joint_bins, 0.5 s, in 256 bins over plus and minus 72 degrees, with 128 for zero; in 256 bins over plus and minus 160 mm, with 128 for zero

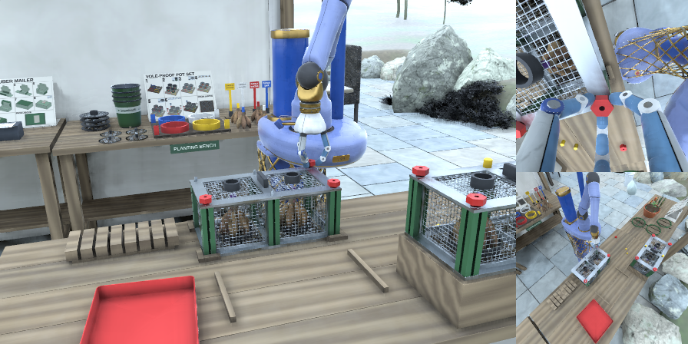R joints -32 21 -60 141 36 32 172, 324 -110 163, 2 0 -100, -64 77 -1, 26, tips 0 -21 146, 18 10 146, -18 11 145. Torso joints 582. Base. Camera 1537 -595 584, -91 24 -33, 27 96 -3

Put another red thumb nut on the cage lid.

128 128 128 128 129 128 128 84 128 119 129 136 133 129 120 132 129 128 128 128 128
